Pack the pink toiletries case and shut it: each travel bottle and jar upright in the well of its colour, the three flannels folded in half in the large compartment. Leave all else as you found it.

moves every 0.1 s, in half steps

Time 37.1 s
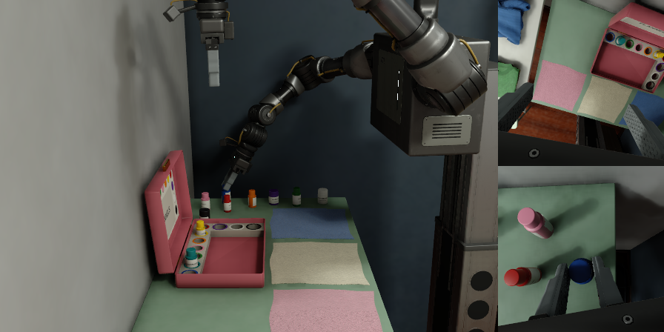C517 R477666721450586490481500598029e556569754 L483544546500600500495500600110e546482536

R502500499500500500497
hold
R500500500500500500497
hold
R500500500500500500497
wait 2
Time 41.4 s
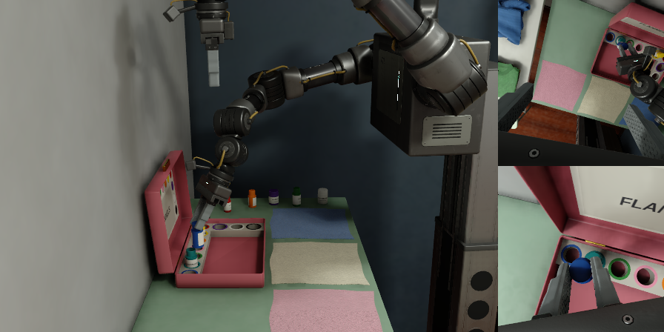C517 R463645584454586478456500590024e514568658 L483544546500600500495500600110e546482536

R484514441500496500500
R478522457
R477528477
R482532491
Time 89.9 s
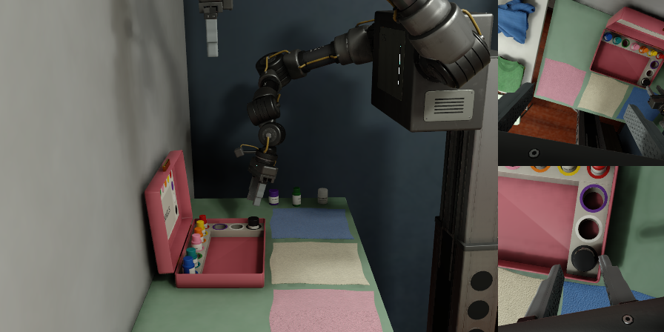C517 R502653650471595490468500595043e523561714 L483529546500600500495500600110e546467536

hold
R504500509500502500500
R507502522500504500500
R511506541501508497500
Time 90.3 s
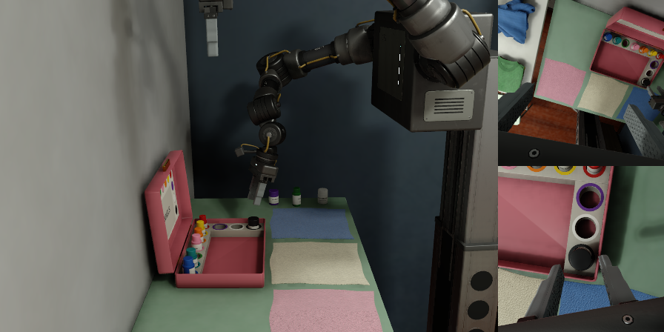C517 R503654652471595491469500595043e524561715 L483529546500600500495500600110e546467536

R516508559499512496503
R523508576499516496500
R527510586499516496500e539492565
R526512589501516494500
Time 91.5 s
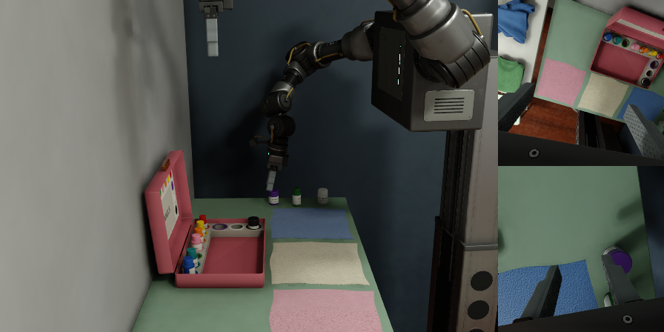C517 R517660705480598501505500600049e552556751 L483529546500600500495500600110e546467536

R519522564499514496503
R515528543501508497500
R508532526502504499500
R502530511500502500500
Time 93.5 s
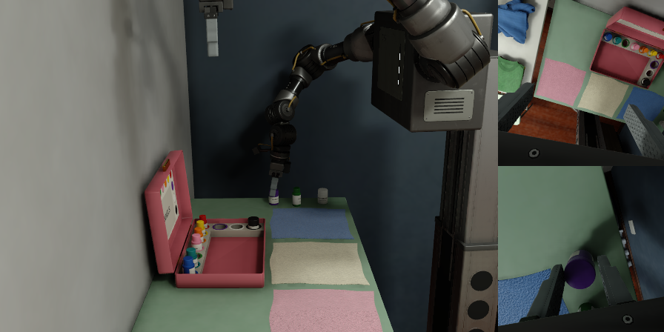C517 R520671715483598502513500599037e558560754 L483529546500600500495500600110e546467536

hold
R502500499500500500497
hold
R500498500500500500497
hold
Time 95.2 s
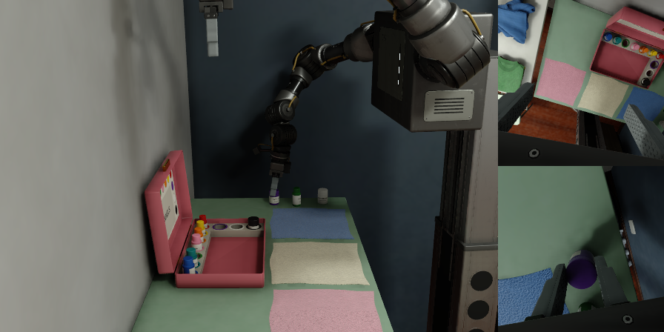C517 R521671715483599502512500599034e558560754 L483529546500600500495500600110e546467536

hold
R500494500
R498488497
R492478491
R486470483
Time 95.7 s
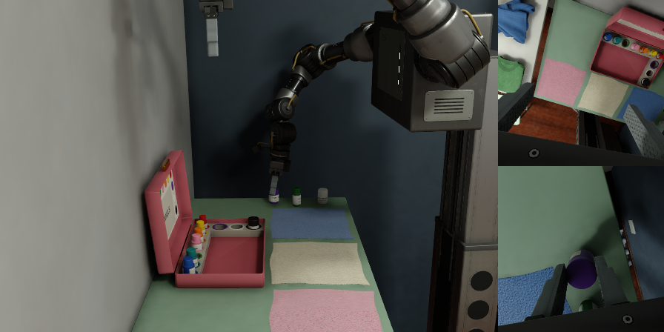C517 R520668714483599502513500599034e557559754 L483529546500600500495500600110e546467536

R478466467e470486484
R467466452
R456468438
R451472432
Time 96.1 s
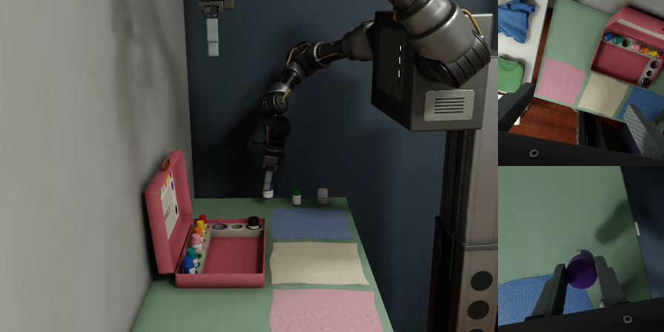C517 R514661705483598502512500599034e550557749 L483529546500600500495500600110e546467536

R452476429
R452476429
R451476427e437496436
R452476429500498500500e442494436
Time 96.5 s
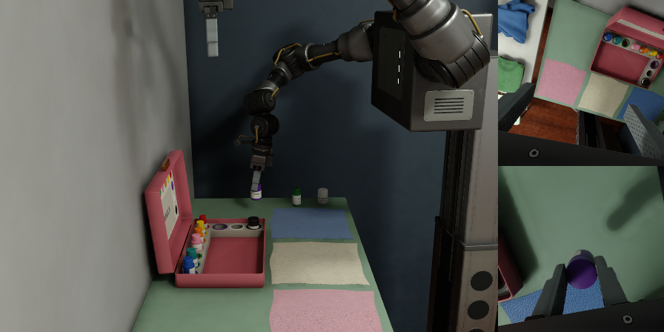C517 R503656690483598502513500599034e537557737 L483529546500600500495500600110e546467536

R450482430500496500500e447494437
R449486428500492500500
R447492429500488500500
R446496428500486500500
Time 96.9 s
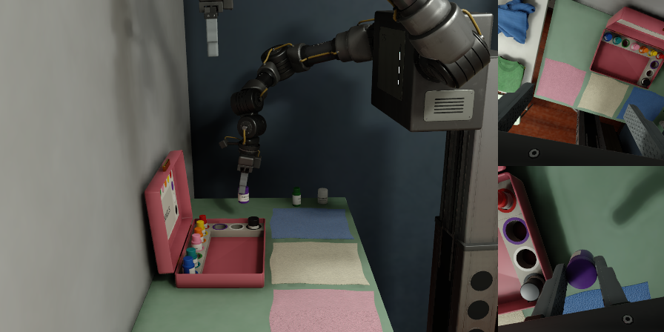C517 R492653675483599501507500600034e527556723 L483529546500600500495500600110e546467536

R446498428501484502500
R447500429501484502500
R451502434500484500500
R456506438500486500500e476500432
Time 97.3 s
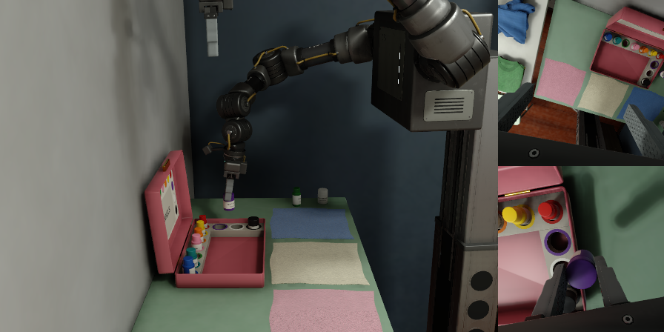C517 R481653660483599499495500600034e519558708 L483529546500600500495500600110e546467536

R466512450498490501500e481506440
R475520464498494501500e490510456
R487528480
R493532490
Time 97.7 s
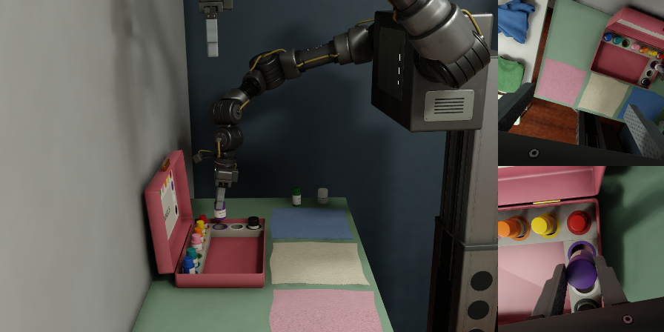C517 R475658651483599498490500600034e517560697 L483529546500600500495500600110e546467536

R499528498
R500522500
R500516500
R502510499
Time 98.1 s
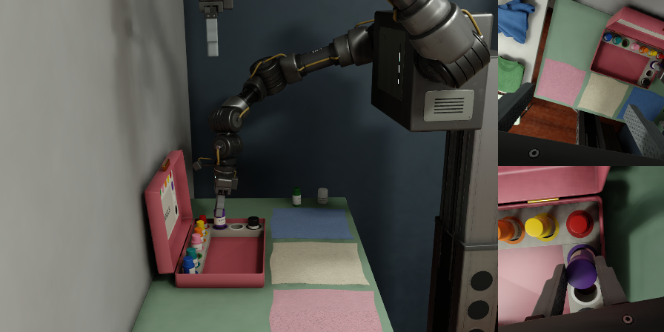C517 R475663651483599498490500600034e517563695 L483529546500600500495500600110e546467536

R500504500
hold
hold
hold
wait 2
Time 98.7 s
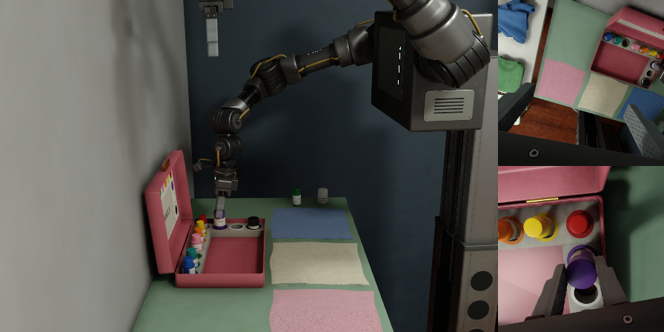C517 R475663651483598498490500600034e518564695 L483529546500600500495500600110e546467536

R500498500
R498498501
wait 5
R503500501
R503502501
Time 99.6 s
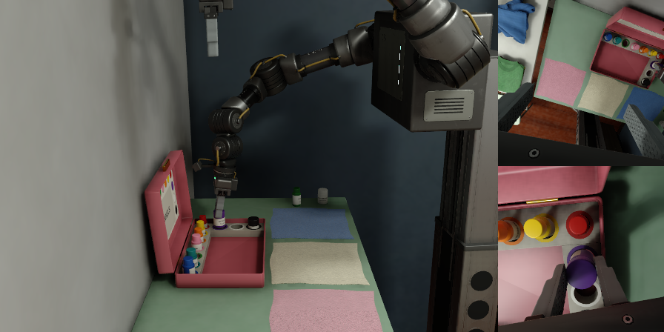C517 R475663651483598498490500600034e518564695 L483529546500600500495500600110e546467536

R501504502
R500506500
R500510500
R502512499
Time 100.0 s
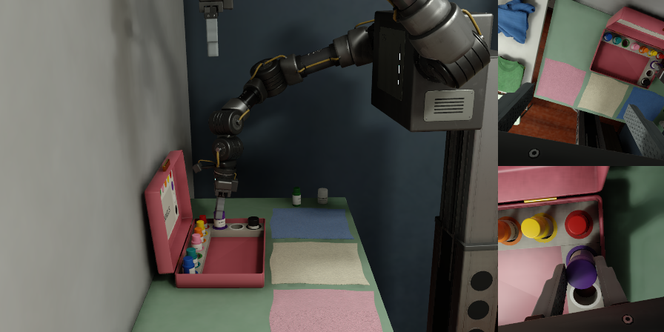C517 R475665651483598498490500600034e518564695 L483529546500600500495500600110e546467536

R502516499
R500518500
R500516500
R500510500
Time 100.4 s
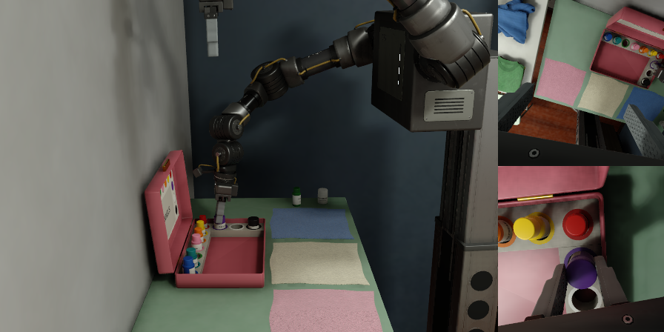C517 R475668651483599498490500600034e518567694 L483529546500600500495500600110e546467536

hold
R500502500
hold
R502500499
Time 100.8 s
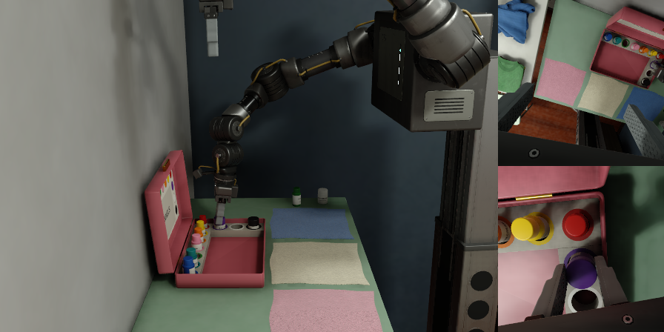C517 R475669651483598498490500600034e519567694 L483529546500600500495500600110e546467536

R502500499500500500510
hold
hold
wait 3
R500494500
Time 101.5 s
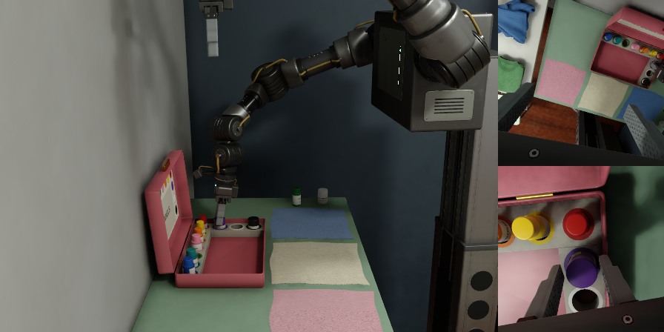C517 R475669651483598498490500600044e519567693 L483529546500600500495500600110e546467536

R500486500
R501476502
R503468505
R513466515
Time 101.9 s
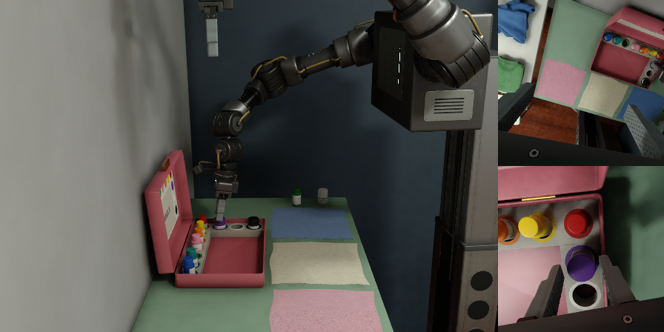C517 R475665652483598498490500600044e518565696 L483529546500600500495500600110e546467536

R525468526e502472542
R540476541
R549484554
R559492562
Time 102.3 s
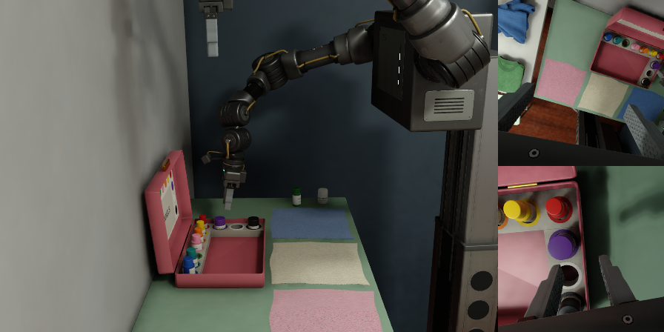C517 R483659660482598498490500600044e520560708 L483529546500600500495500600110e546467536

R562496562501504502500
R565500560501508502500
R564502556499510503500
R566502554501512504500e538496563
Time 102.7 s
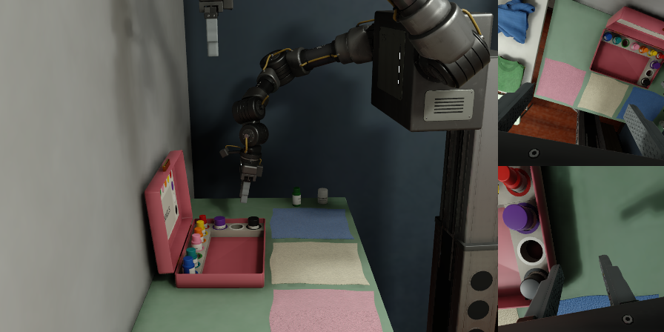C517 R496659673481598499495500600044e528560724 L483529546500600500495500600110e546467536

R567502556501512504500
R567502556501514504500
R568504558501514504497
R567502556501514504500
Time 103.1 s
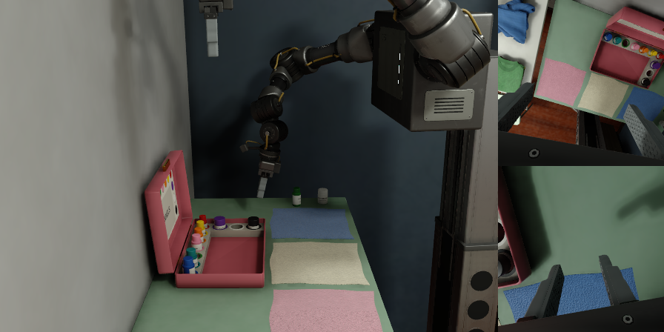C517 R510659685477597502505500600041e537560737 L483529546500600500495500600110e546467536

R566502554501514504500
R567502556501514504500e555496552
R569502555501514504500e559494552
R567502556502512506500e568496553
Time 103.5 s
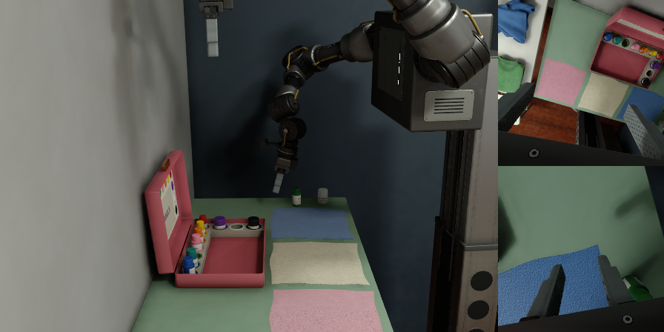C517 R524660697474596504515500599041e549560748 L483529546500600500495500600110e546467536

R566504554502512506500e571496551
R562508552501512504500e572496545
R555510545501512504500e565494538
R540518534499508503500
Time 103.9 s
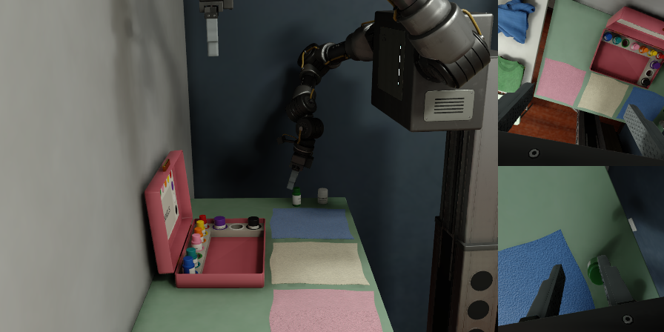C517 R537661707471595508524500597041e564559758 L483529546500600500495500600110e546467536

R523524520499504503500
R511524509
R504520502
R499514498
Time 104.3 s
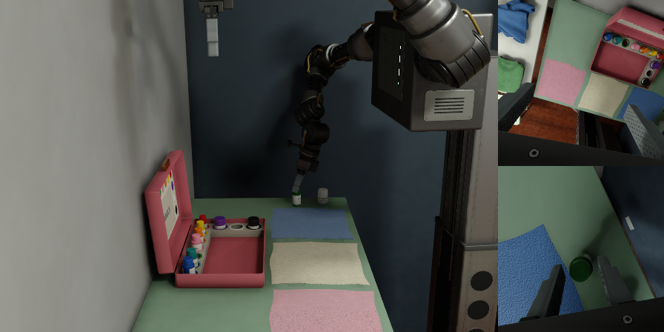C517 R540666710470595508526500597041e568561759 L483529546500600500495500600110e546467536

R500510500
hold
hold
hold
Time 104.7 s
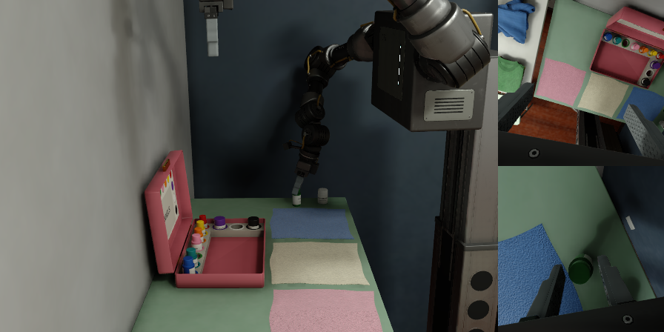C517 R541667710470595508526500597041e568561759 L483529546500600500495500600110e546467536

hold
R499500498500500500497
hold
hold
R500500500500500500497
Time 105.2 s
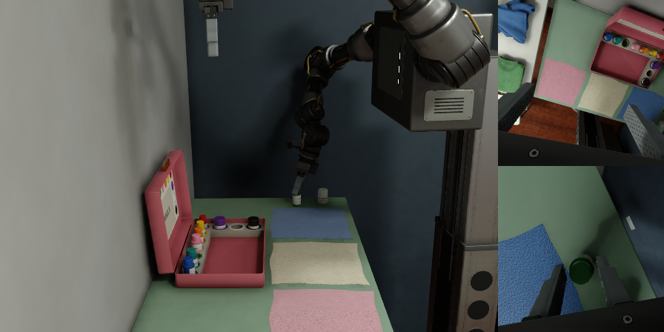C517 R540667710470595508526500597035e568562759 L483529546500600500495500600110e546467536

hold
R500498500500500500497
hold
R500500500500500500497
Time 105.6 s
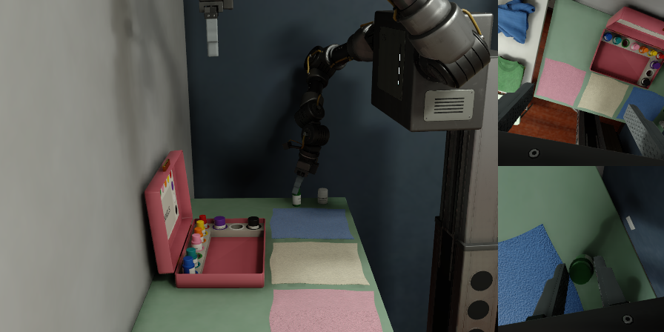C517 R540667710470595508526500597029e568561759 L483529546500600500495500600110e546467536

hold
R502500499500500500497
hold
R500500500500500500497
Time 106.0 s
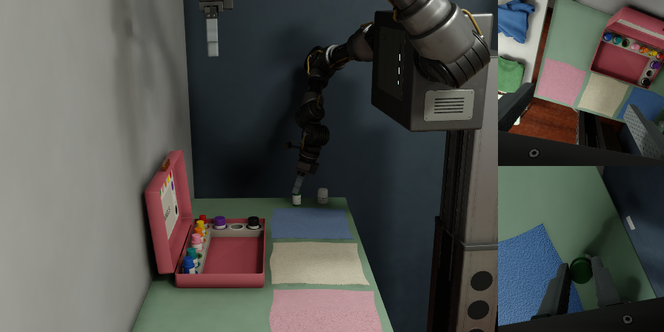C517 R540667710470595508526500597024e568562759 L483529546500600500495500600110e546467536

R500500500
R500500500500500500497
hold
hold
R500500500500500500497
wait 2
R500496500
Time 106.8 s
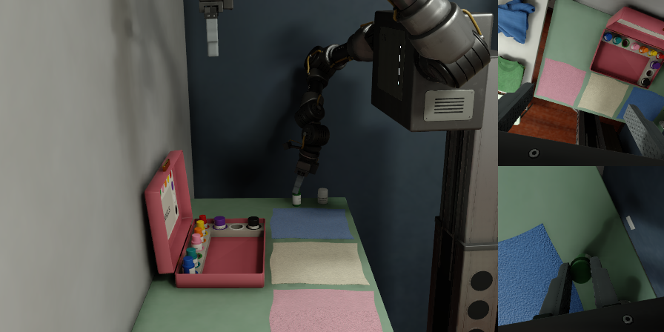C517 R541667710470595508526500597023e568561759 L483529546500600500495500600110e546467536

R496492498
R487484492500498500500
R479478483500494500500
R464474471500490500500
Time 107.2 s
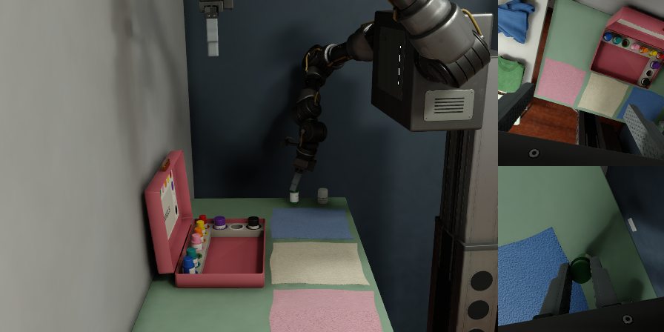C517 R537664708470595507523500597023e567560758 L483529546500600500495500600110e546467536

R449472460500486500500
R437470451500480500500
R431472448502478499500e430490461
R431472448502478499500
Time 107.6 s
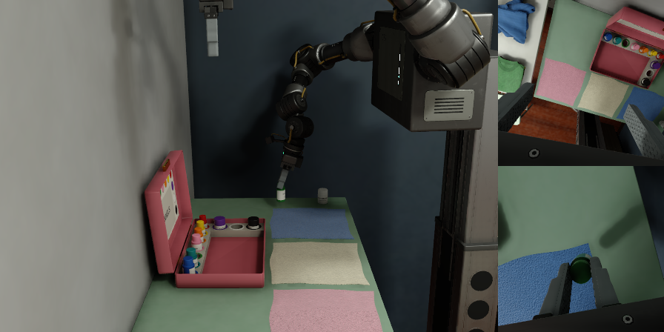C517 R524658697469595503509500600023e555559752 L483529546500600500495500600110e546467536

R430470446500478500500
R431470445500478500500
R431472445500478500500
R435476440500480500500
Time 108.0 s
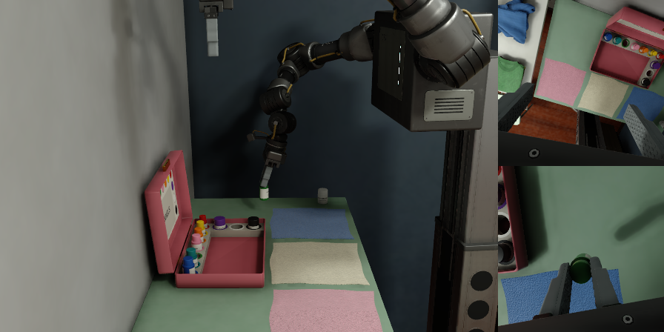C517 R509652686469595498493500600023e543557744 L483529546500600500495500600110e546467536

R440480437500484500500e442486447
R447486429500490500500
R453490423500494500500
R458494417500496500500
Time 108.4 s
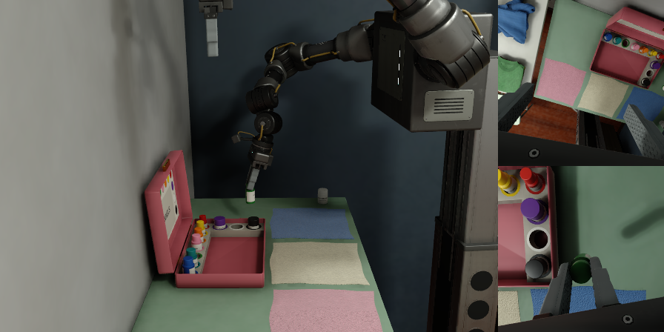C517 R498649670470595495485500599023e531556731 L483529546500600500495500600110e546467536

R461494418
R461494418500498500500
R461496418e458500417
R461496418500496500500e463498417
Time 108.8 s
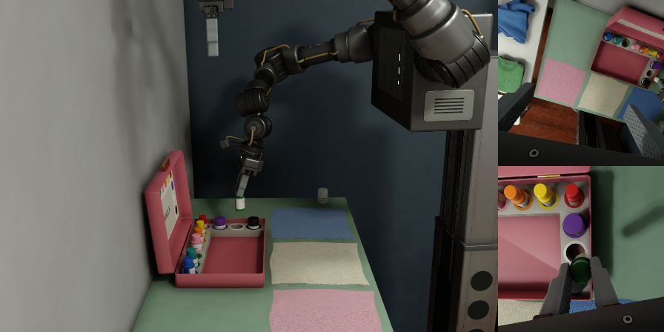C517 R490648653470595495484500599023e522557714 L483529546500600500495500600110e546467536

R460496416e468500418
R459494419e474502419
R459494419501498502500e477500416
R461496418501496502500e482500416
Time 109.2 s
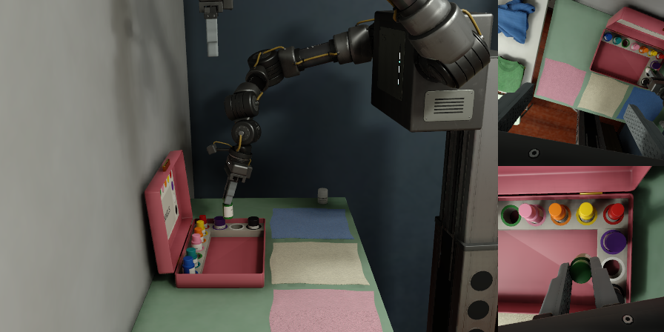C517 R481647635470595495482499598023e516557696 L483529546500600500495500600110e546467536

R461496418e487502417
R461494418498498501500e490500415
R461494418498496501500e494498412
R459496419e499498409
